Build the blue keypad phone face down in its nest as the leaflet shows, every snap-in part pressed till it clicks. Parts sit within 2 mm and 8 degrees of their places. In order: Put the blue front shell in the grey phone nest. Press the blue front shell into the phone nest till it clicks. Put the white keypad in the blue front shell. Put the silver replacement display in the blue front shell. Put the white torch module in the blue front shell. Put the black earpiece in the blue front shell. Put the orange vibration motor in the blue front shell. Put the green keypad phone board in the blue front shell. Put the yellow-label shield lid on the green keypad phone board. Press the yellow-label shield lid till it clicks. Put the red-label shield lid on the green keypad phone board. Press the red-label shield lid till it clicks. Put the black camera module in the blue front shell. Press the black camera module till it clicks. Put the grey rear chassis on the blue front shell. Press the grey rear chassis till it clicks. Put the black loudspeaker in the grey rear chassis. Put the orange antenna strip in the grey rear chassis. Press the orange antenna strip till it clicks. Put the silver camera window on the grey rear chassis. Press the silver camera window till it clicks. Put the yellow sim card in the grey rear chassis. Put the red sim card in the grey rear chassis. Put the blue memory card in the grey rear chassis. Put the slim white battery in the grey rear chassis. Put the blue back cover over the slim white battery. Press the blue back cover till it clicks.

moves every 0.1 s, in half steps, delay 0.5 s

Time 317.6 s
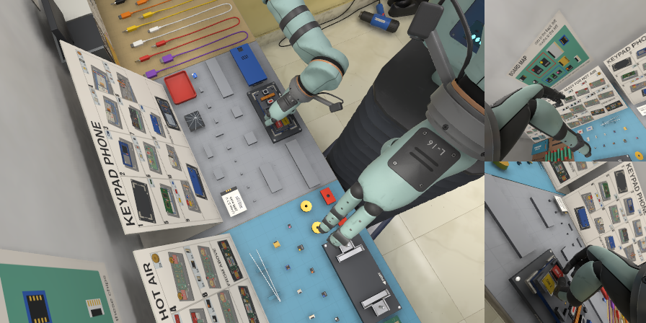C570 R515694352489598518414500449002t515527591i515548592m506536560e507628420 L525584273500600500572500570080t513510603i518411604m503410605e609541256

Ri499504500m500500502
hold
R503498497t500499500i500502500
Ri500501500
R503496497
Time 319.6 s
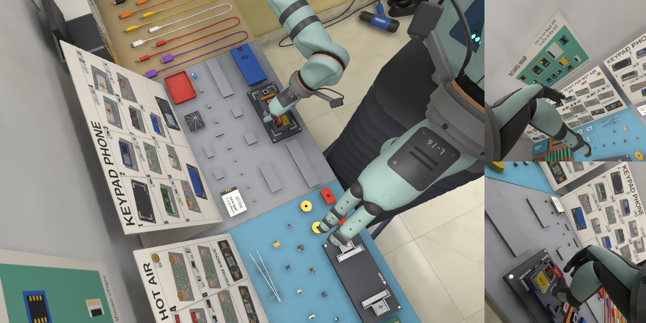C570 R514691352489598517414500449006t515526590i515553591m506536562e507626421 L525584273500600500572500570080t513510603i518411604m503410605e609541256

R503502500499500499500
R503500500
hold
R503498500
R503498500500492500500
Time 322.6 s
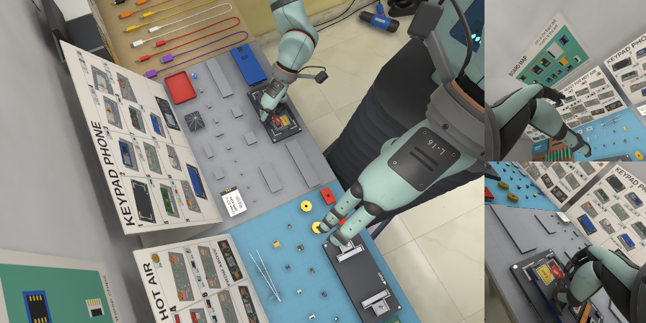C570 R514695354510599488425500434007t515525591i515554591m506536562e507608432 L525584273500600500572500570080t513510603i518411604m503410605e610541256

Rt500499499i500499499
R503498500m500500499
hold
Rt500501500i500499500
Rm500500499
hold
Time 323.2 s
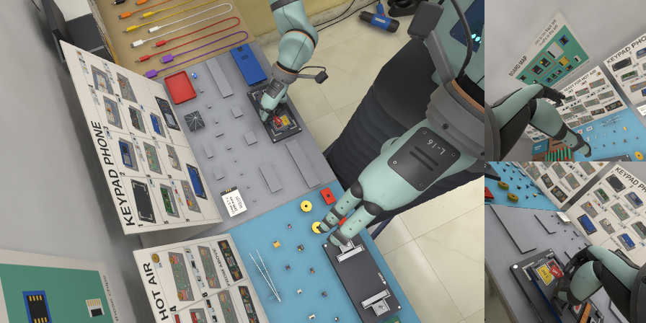C570 R514695354510599488425500434003t515527591i515550592m506536562e507609432 L525584274500600500572500570080t513510603i518411604m503410605e610541256

hold
R503494500501502501500
R503490500503504503500
R503490497504510504500
R504492496506514505500e495514487
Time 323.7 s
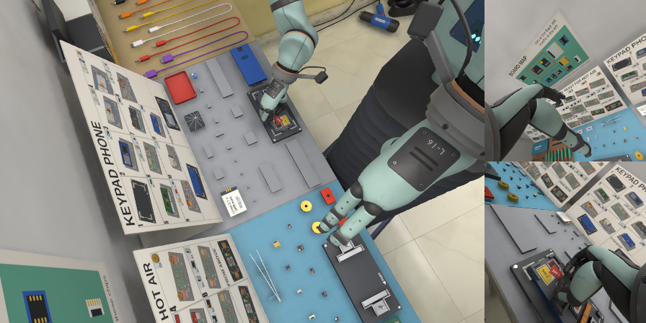C570 R514696354511599488425500434004t515527591i515550592m506536561e507609432 L525584274500600500572500570080t513510603i518411604m503410605e610541256

R506494497507514507500
R506494497507514507500
R506496497507516507500
R506496497507516507500
R506494497509516505500
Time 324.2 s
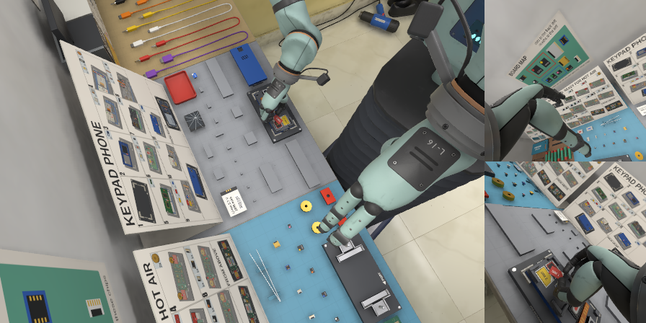C570 R514694354508599490422500438003t515527591i515550592m506536561e507609431 L525584274500600500572500570080t513510603i518411604m503410605e610541256

R506494497509516505500
R503496497509516505500
R503496497509514505500
R506496497509514505500
R506494497509516505500
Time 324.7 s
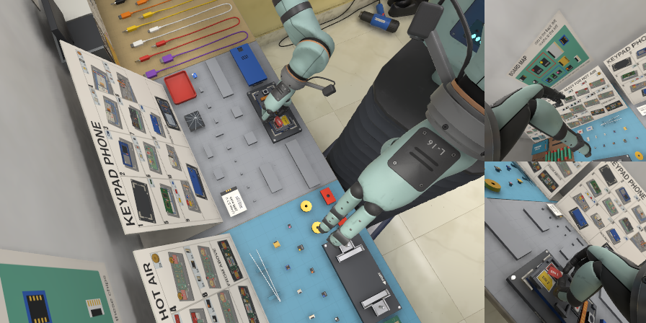C570 R514694353501600497413499450003t515527591i515550592m506536561e507616428 L525584273500600500572500570080t513510603i518411604m503410605e610541256

R504494498507514504500
R503496497506510503500
Re501510487
R504498498501502501500
hold
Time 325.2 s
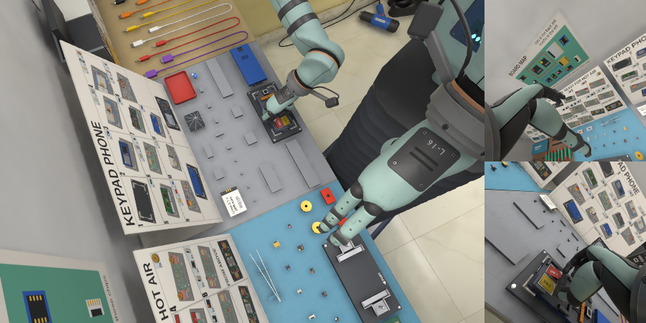C570 R515693353497600505407499463003t514527591i515550592m506536561e508624424 L525584273500600500572500570080t513510603i518411604m503410605e609541256

R503496500
hold
R503498500
R501500501
R501502501
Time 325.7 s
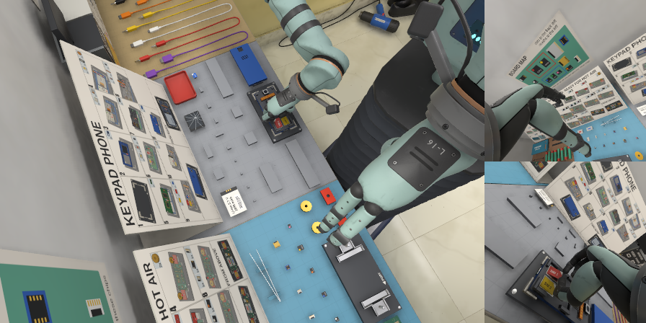C570 R515693352496600509405499469003t514527591i515550592m506536561e509629421 L525584273500600500572500570080t513510603i518411604m503410605e609541256

R501502501
hold
R501500501
R501502501
R503502500
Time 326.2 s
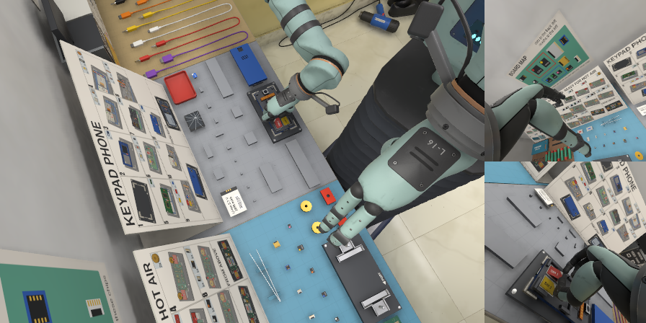C570 R515693353496600509405499469003t514527591i515550592m506536561e509629421 L525584273500600500572500570080t513510603i518411604m503410605e609541256

R503500500
hold
R501498501
hold
hold
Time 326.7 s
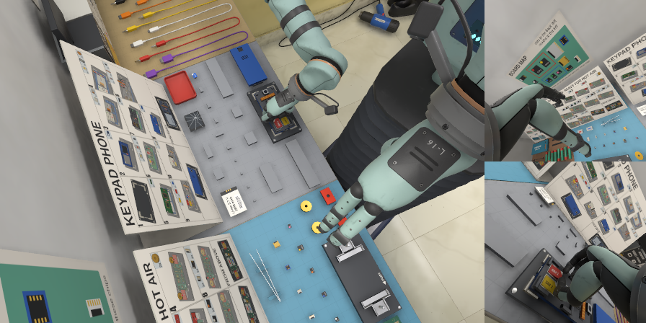C570 R514695353496600509405499469003t514527591i515550592m506536561e509629422 L525584273500600500572500570080t513510603i518411604m503410605e609541256

Rt500499500i500501500
Rt500498500i500502500
Ri500503500
Rt500499500m500500501
hold
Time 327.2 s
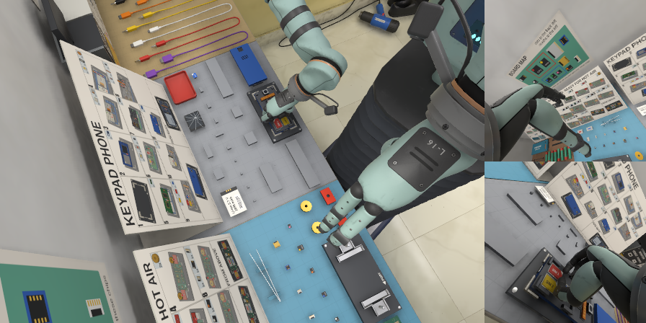C570 R514695353496600509405499469003t514527591i515550592m506536561e509629422 L525584273500600500572500570080t513510603i518411604m503410605e609541256

Rm500500501
hold
Rm500500501
hold
R503496500
R503486500
R501476501500498500500
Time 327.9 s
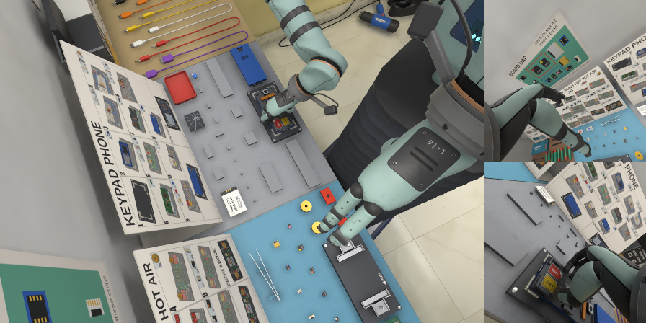C570 R514695353496600509405499469006t514525591i515553592m506536562e509629422 L525584273500600500572500570080t513510603i518411604m503410605e609541256

R492478506500490500500
R482484514497482500500
R475490518496476499500
R468494520496472499500
R459496525496466496500
R450498531494456495500
R438498538493444493500
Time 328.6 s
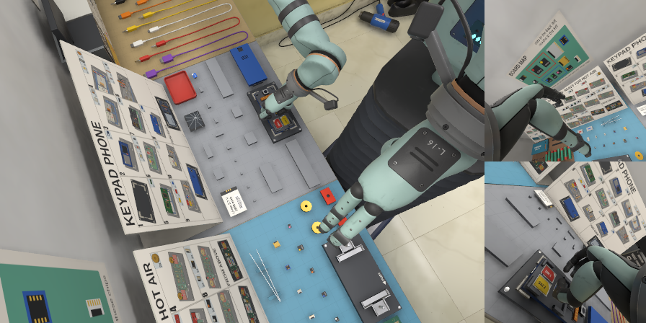C570 R513692354496600508407499464006t514525591i515553592m506536562e508626423 L525584273500600500572500570080t513510603i518411604m503410605e609541256

R426496546493434493500
R419494551494430492500
R418496552495428490500
R417496549495428490500e488482484
R416494548497430489500
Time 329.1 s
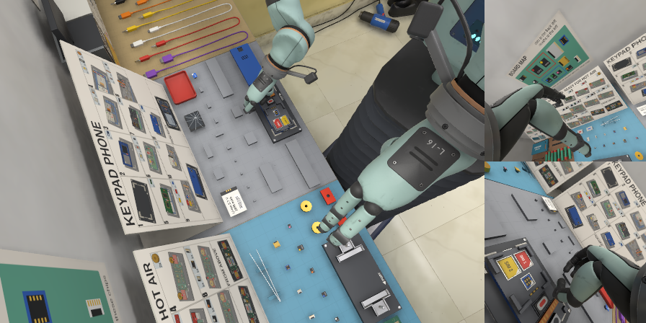C570 R501691361497600503424500435006t514525591i515553592m506536562e506605432 L525584274500600500572500570080t513510603i518411604m503410605e610541256

R417496549501430487500
R422498548502432489500
R428502543504438490500
R439506537504446493500
R460516523503464494500
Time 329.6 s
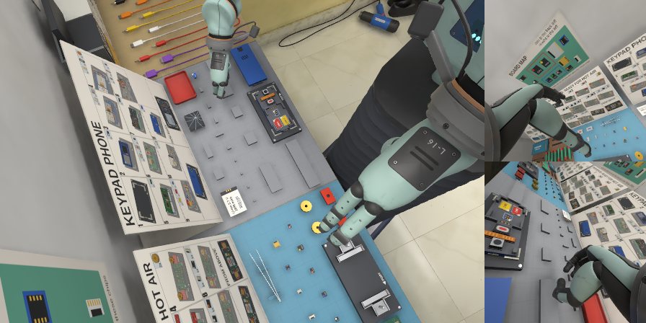C570 R476691376506600498489499401006t514525591i515553592m506536562e505590432 L525584273500600500572500570080t513510603i518411604m503410605e610541256

R481522509503480497500
R494514500
R503504497501498501500
hold
hold
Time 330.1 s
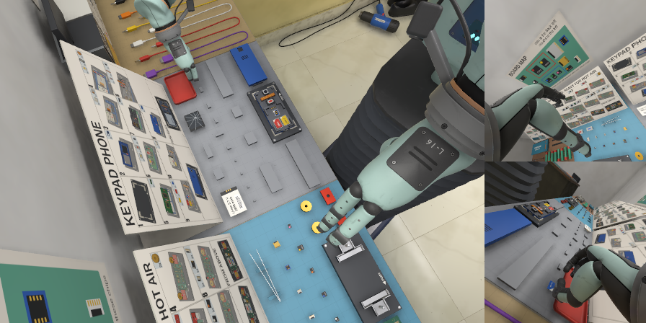C570 R459693387514599505539499408006t514525591i515553592m506536562e498604418 L525584274500600500572500570080t513510603i518411604m503410605e610541256

R510506504
R514512505
R513510504
R507504501
R504502498
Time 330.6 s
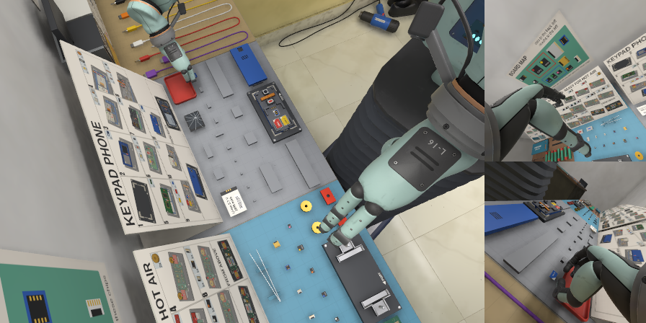C570 R457696388514599507544500410006t514525591i515553592m506536562e497611411 L525584274500600500572500570080t513510603i518411604m503410605e610541256

R504502498
hold
hold
Rt500503500i500497500
Rt500505500i500495500
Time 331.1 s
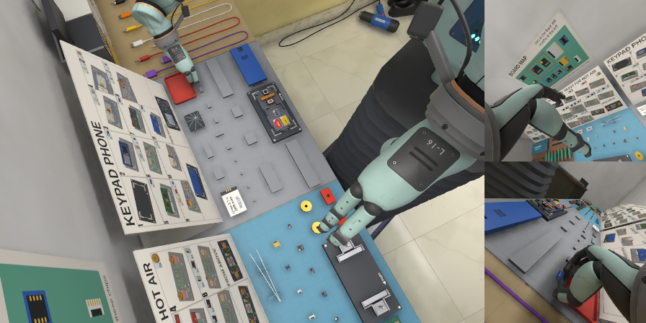C570 R459699388514599507544500410006t514525591i515553592m506536562e498612411 L525584274500600500572500570080t513510603i518411604m503410605e610541256

Ri500495500
Rt500499499i500499499
Rm500500499
hold
Rt501501500
Rm500500499
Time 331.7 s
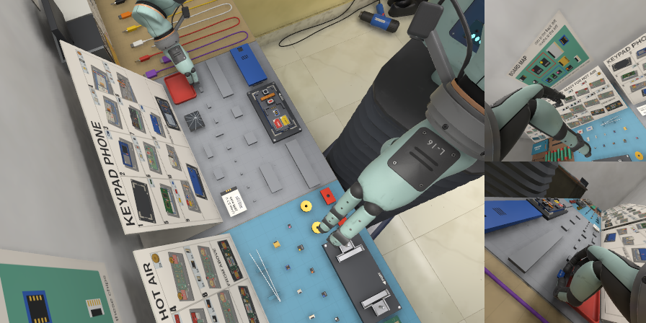C570 R459699388514599507544500410004t514527591i515551592m506536562e498613411 L525584273500600500572500570080t513510603i518411604m503410605e610541256

Rt500501500
R504494501i500499500
R504488501
R503480500
R504472498
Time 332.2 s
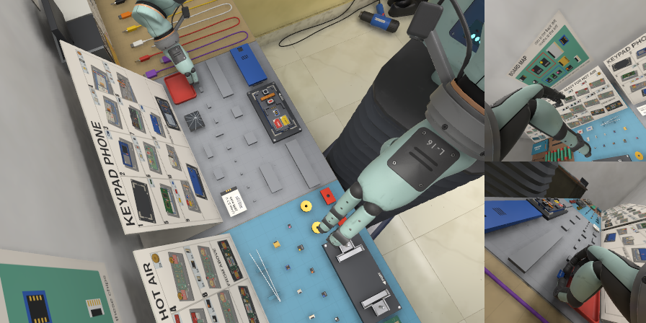C570 R459699388514599507544500410004t514527590i515550591m506536562e498613411 L525584273500600500572500570080t513510603i518411604m503410605e610541256

R507468498
R514468494
R524470489499500501500
R532478486497500503500
R539488481497502503500
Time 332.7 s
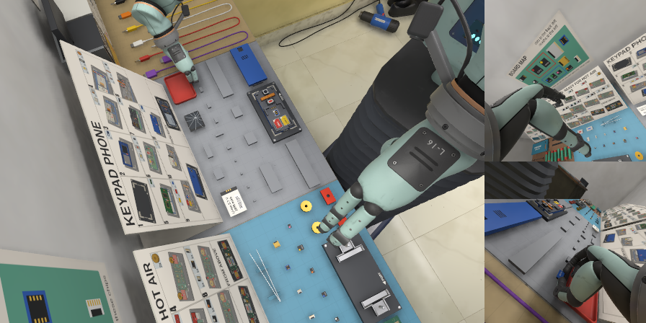C570 R459697388514599507544500410003t514527590i515550591m506536561e498611412 L525584273500600500572500570080t513510603i518411604m503410605e610541256

R546492477497502503500
R551494473497500503500
R559496470496500504500
R566496466497502506500
R568496464497502506500
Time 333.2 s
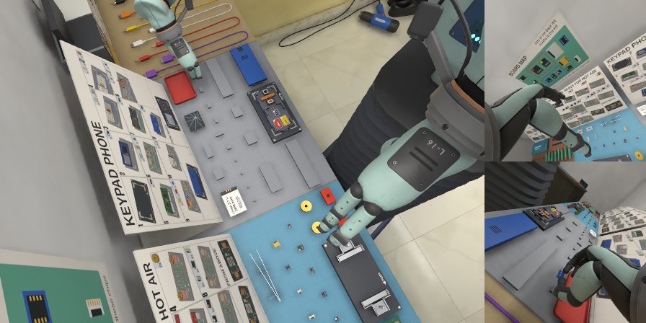C570 R463691386512599506544500410003t514527590i515550591m506536561e498602419 L525584273500600500572500570080t513510603i518411604m503410605e610541256

R568496464495500506500
R568496464495500506500
R568496467497502506500
R569496466497502506500
R568496464496500504500
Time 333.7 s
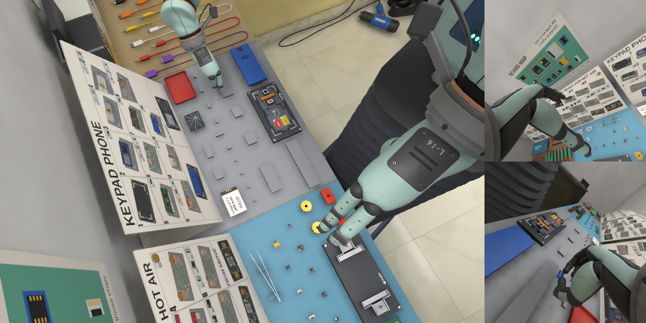C570 R477691378508600504543501410003t514527590i515550591m506536561e502594426 L525584273500600500572500570080t513510603i518411604m503410605e610541256

R564496466496500504500
R561496469497500506500
R552498472497500506500
R544498478497500503500
R540502480497502503500
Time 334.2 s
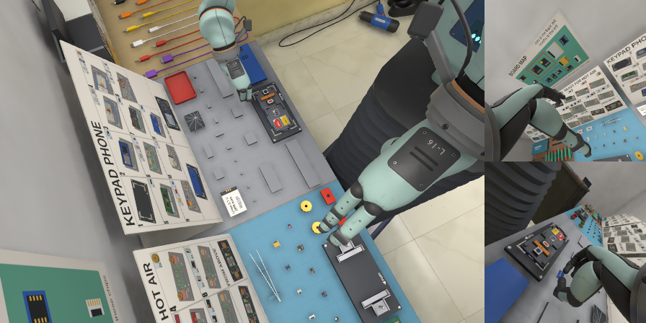C570 R495690368501600502542501409003t514527590i515550591m506536561e503590429 L525584274500600500572500570080t513510603i518411604m503410605e610541256

R536508481
R525510487499500501500
R514510494
R507506498
hold
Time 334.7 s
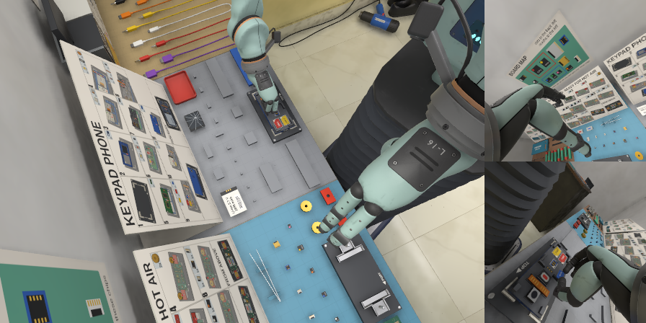C570 R510691360497600499541500409003t514527590i515550591m506536561e501590426 L525584273500600500572500570080t513510603i518411604m503410605e610541256

hold
hold
R501500499504506496500
R499504499508512491500
R501504499507508493500
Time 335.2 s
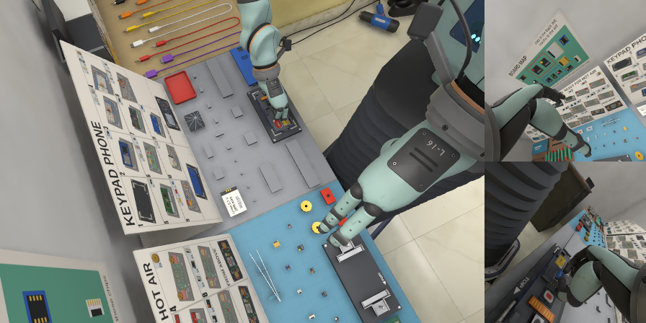C570 R515694357496600498541500409003t514527590i515550591m506536561e498591420 L525584273500600500572500570080t513510603i518411604m503410605e610541256

R503502500
R503500500
hold
R504498501
hold
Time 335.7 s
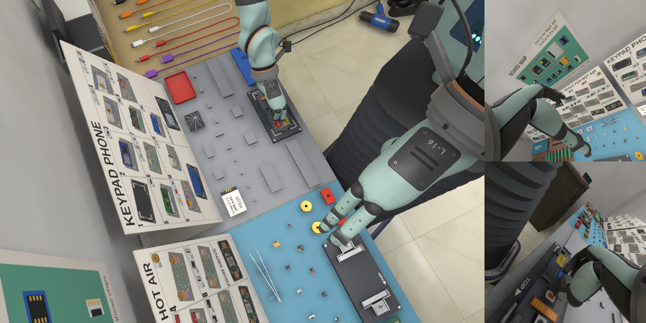C570 R514695357500600501536501407003t514527590i515550591m506536561e498591418 L525584273500600500572500570080t513510603i518411604m503410605e610541256

hold
Rt500499500i500501500
Rt500498500i500502500
hold
Rt500499500
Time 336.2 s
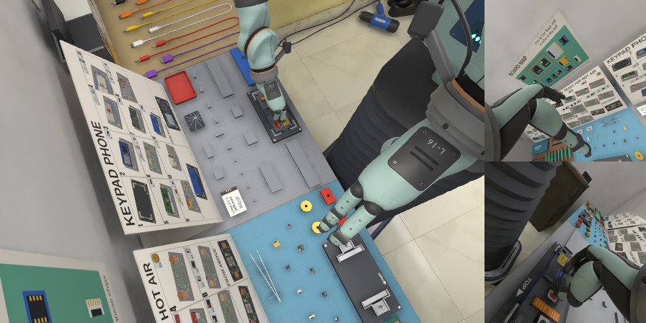C570 R514696357500600502536502407003t514527590i515550591m506536561e497591418 L525584274500600500572500570080t513510603i518411604m503410605e610541256

R503496500
R500490497
R497484497i499502500
R496482496m500500501
R494484495
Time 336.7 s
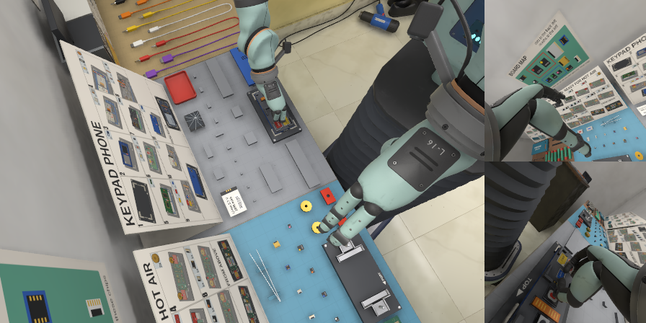C570 R514696357500600502536502407005t514526590i515551591m506536561e497591418 L525584273500600500572500570080t513510603i518411604m503410605e610541256

hold
R501494499
hold
R503496500m500500501
R503496497500502500500
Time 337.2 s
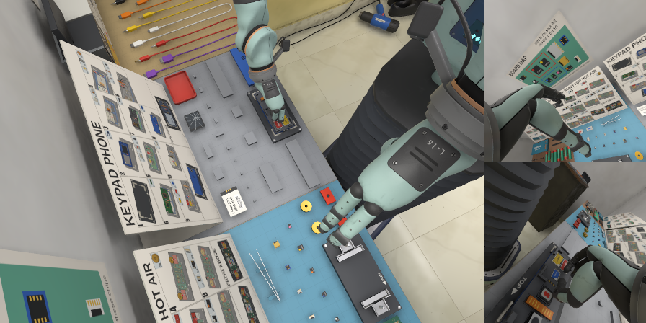C570 R513693356500600502536502407006t514526590i515553591m506536561e498590419 L525584273500600500572500570080t513510603i518411604m503410605e610541256

R498496485500512500500
R490496467500526500500
R482494440500544500500e470476408
R472492421499558501500
R465494411500568503500e481494407
R464494408500572503500e488510424
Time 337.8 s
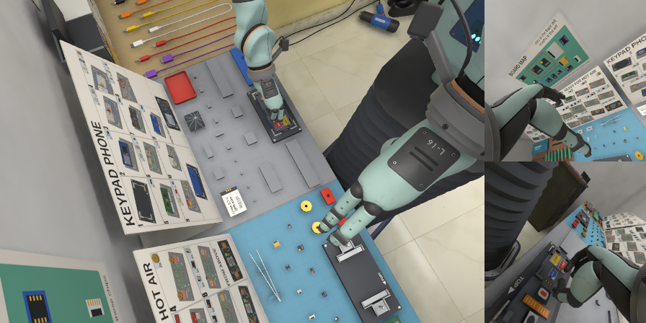C570 R512692356501600502535502406007t514525590i515553591m506536562e498589419 L525584274500600500572500570080t513510603i518411604m503410605e610541256

R466494410500572503500e493522434
R467492408500572503500
R467492405500574503500
R467494405500572503500
R469492409499568501500e518520403
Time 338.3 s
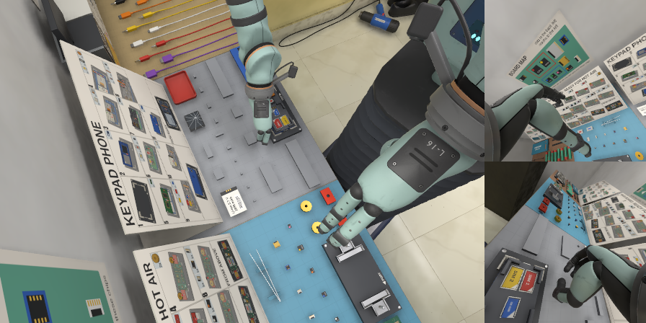C570 R505692339502600501491501400007t514525590i515553591m506536562e491585397 L525584273500600500572500570080t513510603i518411604m503410605e610541256

R473492416499564501500e524516405
R483492436500548503500
R491494459500530503500
R498496482499516501500
R501498496
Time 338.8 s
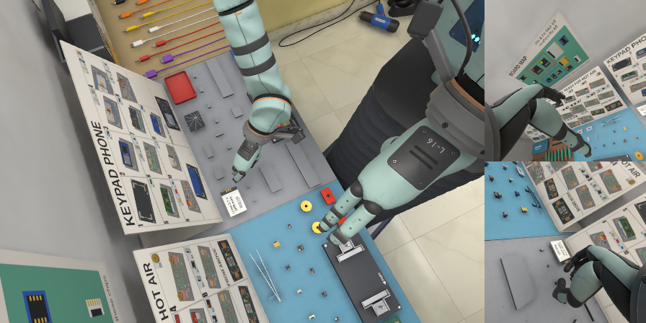C570 R495691313501600501430501429007t514525590i515553591m506536562e491590374 L525584274500600500572500570080t513510603i518411604m503410605e610541256

hold
hold
Ri500500501
Rt500498504i499504505m499500503
Rt500488511i499514512m499504518
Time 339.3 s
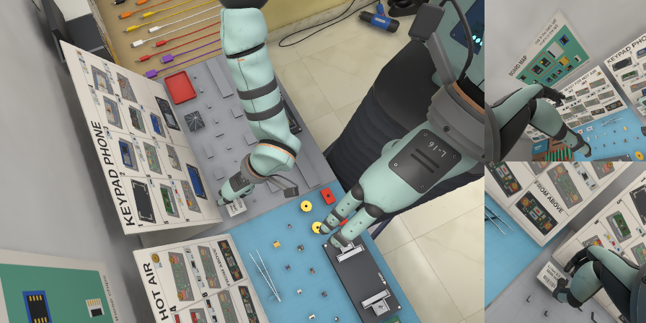C570 R489690299500600500408500461007t514525590i515553591m506536562e496593358 L525584273500600500572500570080t513510603i518411604m503410605e610541256

Rt500477514i499526512m498523536
Rt500471509i502527507m498544537
Rt499476502i505520500m499547522
Rm501529506
Rt499494499m501515500
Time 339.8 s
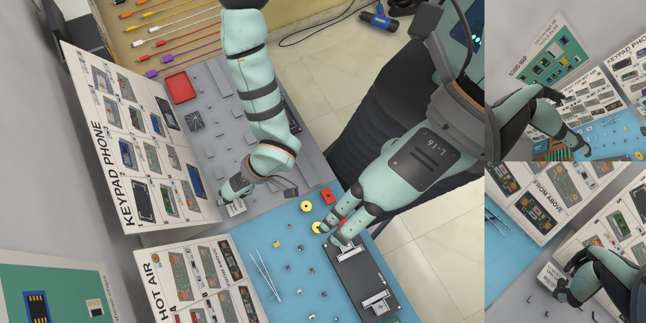C570 R489690299500600500408500461008t514525591i514555593m505536563e496593358 L525584273500600500572500570080t513510603i518411604m503410605e610541256

hold
Rm500504500
Rt500503501i500501500m499500500
R501498501t500510501i500496500m500493500
R499502501t500511501i500490500m500488500
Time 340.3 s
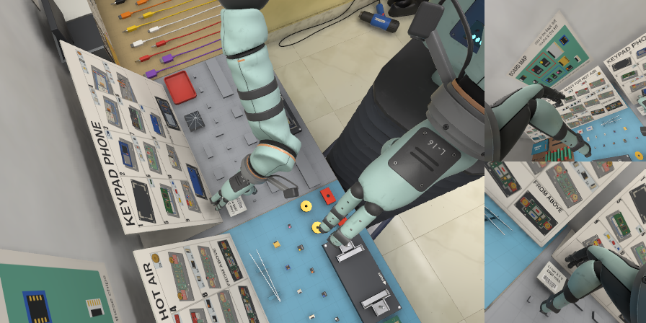C570 R489690299500600500408500461080t514492604i517587605m503583606e496593358 L525584273500600500572500570080t513510603i518411604m503410605e610541256

R496506499500498500500t499512500i500490500m500488500
R497508497t499510500i500490500m500488500
R497506497500498500500t500502500i500499500m500499500
R499504499t500508500i500495500m500497500
R500504500t500503500i500497500m500496500
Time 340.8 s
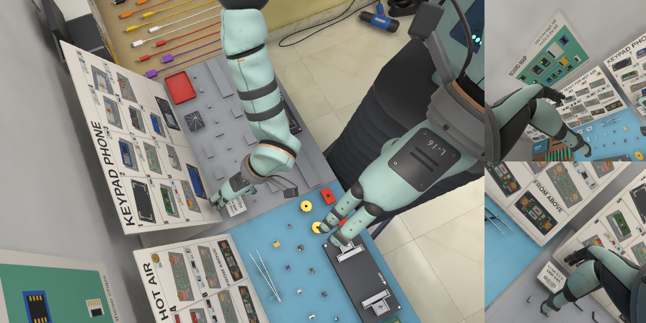C570 R489690299500600500408500461075t513496605i518582606m503585605e496593358 L525584273500600500572500570080t513510603i518411604m503410605e610541256

R501506501i500500499m500498500
R501508501t500507499i500497499m500496499
R503506500t500499500i500499500m500499500
R503504500t500498500m500499500
R501504501i500501500
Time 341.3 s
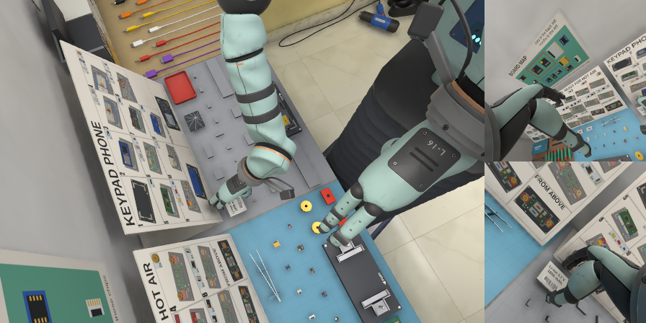C570 R488693298500600500409501460052t513508605i518572606m504574605e496595358 L525584273500600500572500570080t513510603i518411604m503410605e610541256

hold
hold
Rt500503500i500496500m500497500
Rt500505500i500495500m500495500
Ri500495500m500495500
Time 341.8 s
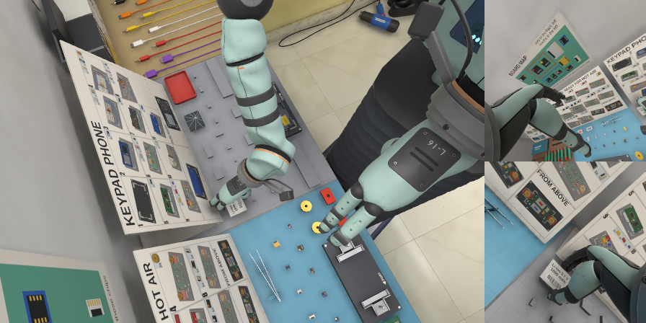C570 R488696298501600500409501460048t512509605i518570605m504570605e496597358 L525584273500600500572500570080t513510603i518411604m503410605e610541256

Rt500504500i500495500m500495500
Rt500499500i500500501m500495500
Rt500503500i500499500m500499500
Rt501508499i500496499
Rt501513498i500493499m500498499
hold
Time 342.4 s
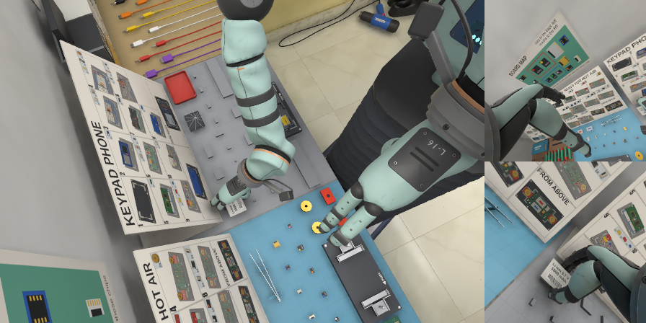C570 R488696298500600500409500460041t513512605i518566605m504566605e496598358 L525584273500600500572500570080t513510603i518411604m503410605e610541256

Rt500512498i500492499m500495499
hold
hold
R503486500
R504474501
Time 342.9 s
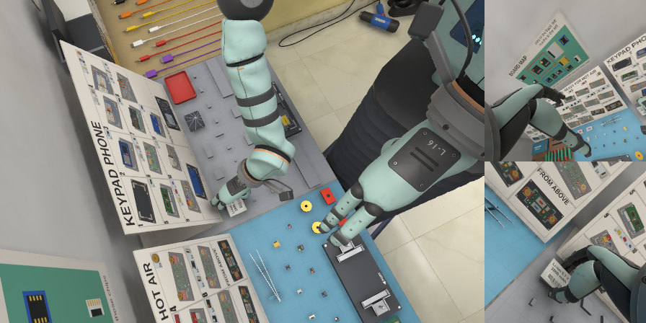C570 R488696298500600500409500460039t513513604i518565605m504565605e496598358 L525584273500600500572500570080t513510603i518411604m503410605e610541256

R508462510
R511458521e492464515
R520470537e491470522
R531484552e490486529
R539492570e487504547
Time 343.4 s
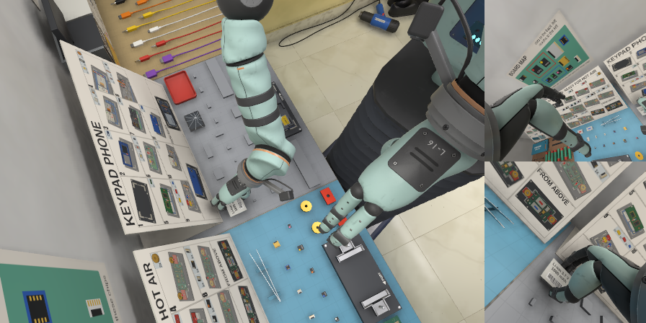C570 R488695298500600500409500459038t512514604i518565605m504565605e496597358 L525584273500600500572500570080t513510603i518411604m503410605e610541256

R545498584501498501500e483516566
R548498590e487526574
R548498590e491528575
R548498590e495526577
R548500590e499528578
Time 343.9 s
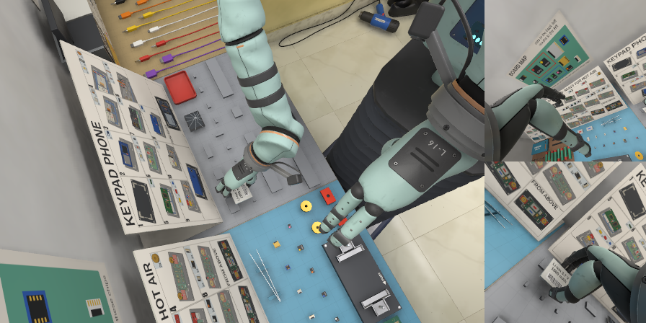C570 R492687306500600500409500460038t512514604i518565605m504565605e494590364 L525584273500600500572500570080t513510603i518411604m503410605e610541256

R548500587e505530580
R546500583e509528576
R539500570
R532502557e512518546
R523508540e513522539
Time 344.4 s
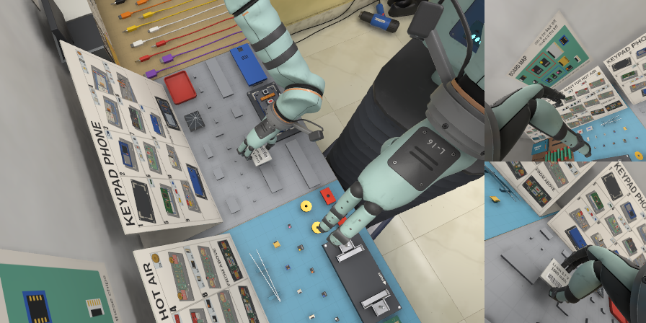C570 R504687330500600500409500459038t512514604i518565605m504565605e491596384 L525584274500600500572500570080t513510603i518411604m503410605e610541256

R515514528e510520528
R509510514
hold
hold
hold
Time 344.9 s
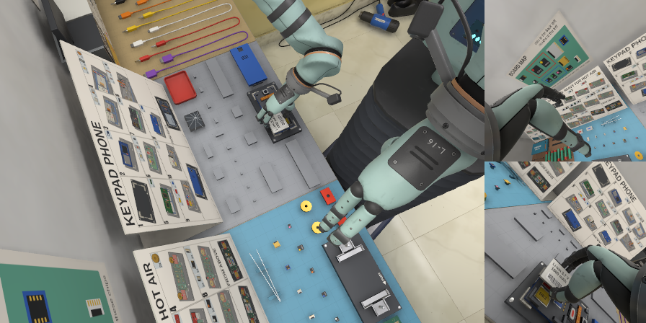C570 R515688350500600500409500459038t512514604i518565605m504565605e493602403 L525584274500600500572500570080t513510603i518411604m503410605e610541256

R503498500498500496500
R503498500498500493500
R501498501498500493500
R501498501497500494500t502511499i499492499
hold
